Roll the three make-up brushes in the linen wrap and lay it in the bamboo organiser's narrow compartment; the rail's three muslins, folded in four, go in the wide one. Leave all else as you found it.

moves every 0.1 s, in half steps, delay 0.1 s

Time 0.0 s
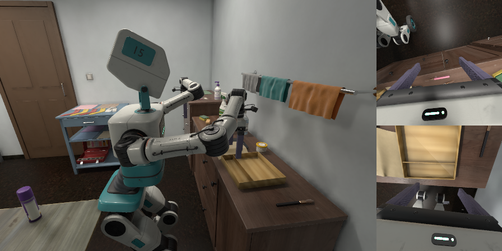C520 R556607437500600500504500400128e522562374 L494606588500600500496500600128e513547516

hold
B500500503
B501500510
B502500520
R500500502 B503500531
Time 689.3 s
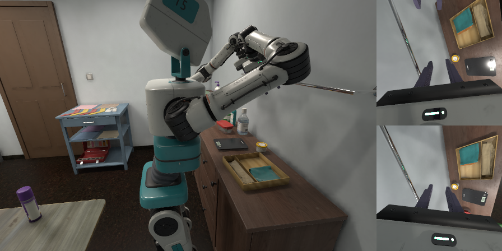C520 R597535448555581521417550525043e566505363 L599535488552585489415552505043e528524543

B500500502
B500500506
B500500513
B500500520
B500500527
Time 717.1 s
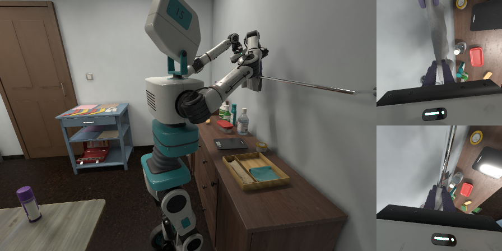C520 R614528538539579547414549489018e566509442 L610528577548587511414549489018e515510555

R497486492 L494486495
R497486492 L496488496
R499490492 L502506498
hold
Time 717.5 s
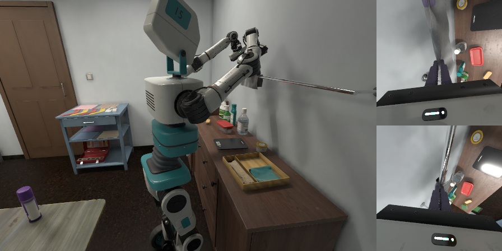C520 R613524536540578548414551489003e566507441 L608525576549586511414550490009e515509555

L502506502
hold
hold
L502502502
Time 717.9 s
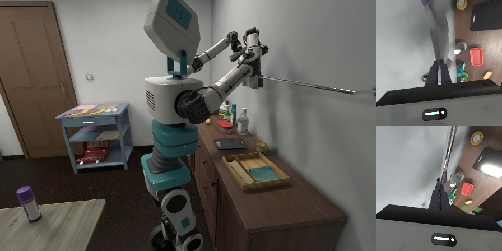C520 R614524536540578548415551489003e566507441 L609525576549586511414550489009e515509555

hold
hold
hold
hold
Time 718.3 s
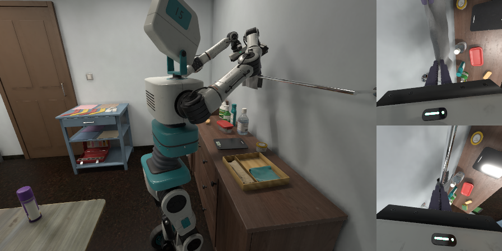C520 R614524536540578548415551489003e566507441 L608525576549586511414550489009e515509555

hold
hold
hold
hold
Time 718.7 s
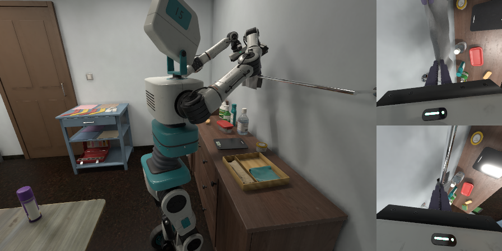C520 R614524536540578548415551489003e566507441 L608525576549586511414550489009e515509555

hold
hold
hold
hold
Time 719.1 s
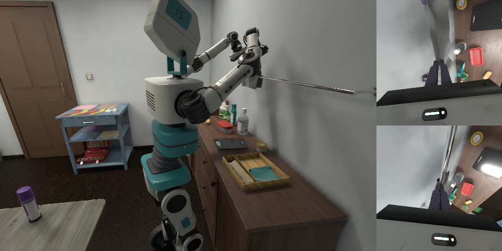C520 R614524536540578548415551489003e566507441 L608525576549586511414550489009e515509555

hold
hold
hold
hold
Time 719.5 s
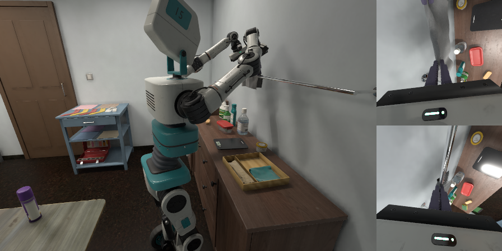C520 R614524536540578548415551489003e566507441 L608525576549586511414550489009e515509555

R496496504500500500500 L494486499500500498500
R488480503500500498500 L486468496501500494500
R478464502499500494500 L476452495501500492500
R470452499499500492500 L468446494501500490500
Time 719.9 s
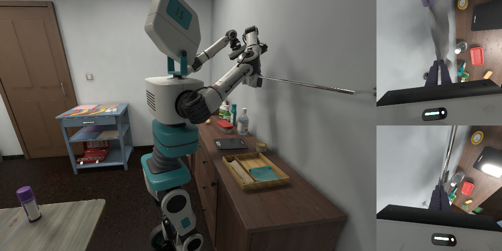C520 R611520536542577548416553489003e564505441 L606519575552584512416553490009e511508558

R468448496501500488500 L467444492501500488500
R470450497502500486500 L469446492502500486500
R470454495502500486500 L463454490502500484500
R465460492502498486500 L455466489502498484500
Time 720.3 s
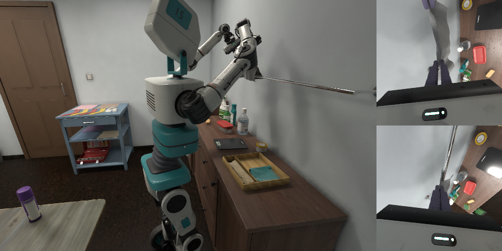C520 R604509535550572549421561490003e561499439 L598507573561578514423563490009e502507566

R455476489501496490500 L447484486499496492500
R449494484501492494500 L444502480498492500500
R450510478500488498500 L446514476500488502500
R455522475500484502500 L449520474498488502500
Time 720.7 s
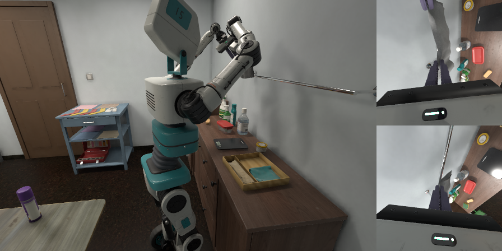C520 R594506532551568552426566487003e564497431 L586506569564575518426566486009e493510574

R464536476498484504500 L453530473496488504500
R476548477495484506500 L459540473495488508500
R484556480495486508500 L466548476497488508500e481506512
R488556481495488508500 L472554477495488508500e479506512
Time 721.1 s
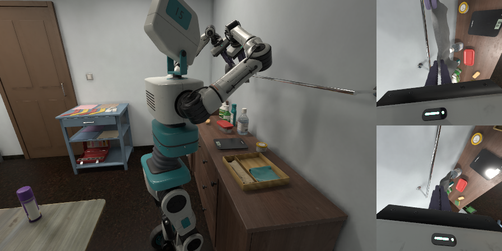C520 R588516527543571557426563477003e571502423 L577515564559577522426563477009e488513577

R492556483495488506500 L474554477495488506500e487512511
R494558483495488506500 L476556477495490506500e493516509
R498558484495488506500 L482558478495490506500e497516508
R500558484496488504500 L484558478495488506500
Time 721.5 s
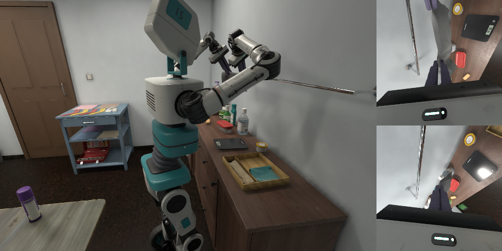C520 R586529523535574558426559468003e577509417 L571527559555580525426560469009e486516580

R502558486496490504500 L485558476495490506500
R502558486496490504500 L487560476495490506500
R502558486496490504500 L486560478496490504500
R504558486496490504500 L488558479496490504500
